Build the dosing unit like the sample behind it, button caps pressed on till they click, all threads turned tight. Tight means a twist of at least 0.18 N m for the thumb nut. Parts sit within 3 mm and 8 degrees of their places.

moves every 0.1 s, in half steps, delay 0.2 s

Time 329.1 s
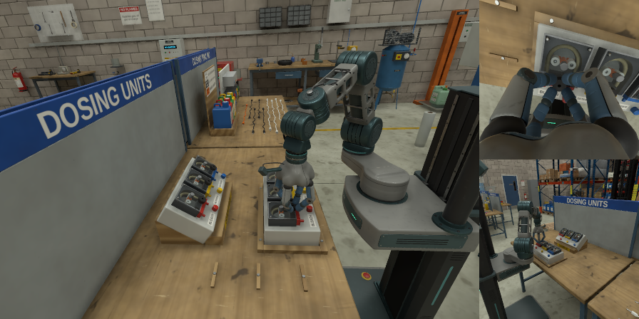C528 R536623400500600500558500581019t500481657i520500657m500519657r481500657e586529444

Rt500499500i501500500m500501500r501500500
Rt500498500i502500500m500502500r498500500
Rt500497500i503500500m500503500r497500500
R500500500
hold
R500496500500492500500m500501500r498500500
R500490500500478500500t500499500m500501500
R500490500500448500500i501500500m500501500
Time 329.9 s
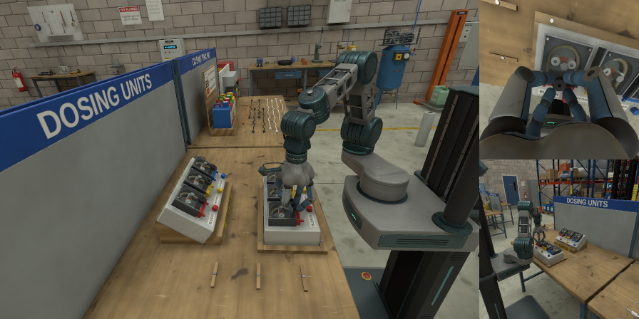C528 R536623400500600500558500582027t500477657i523500657m500523657r478500657e586529444

R500494500500412500500m500501500r499500500
R500498500500390500500
R500498500500382500500
R500498500500380500500e498500501
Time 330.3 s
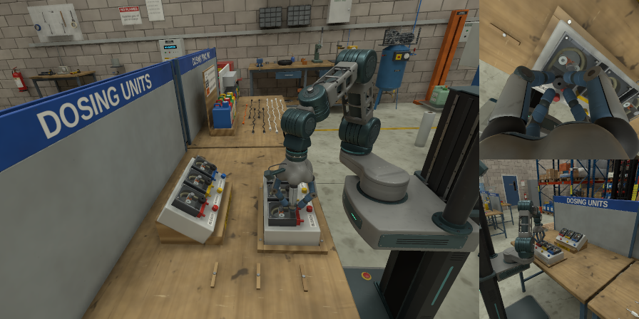C528 R536621400500600500514500599028t500476657i524500657m500524657r476500657e586528444

R500500500500380500500
R500500500500380500500
R499500498500380500500
R500500500500380500500
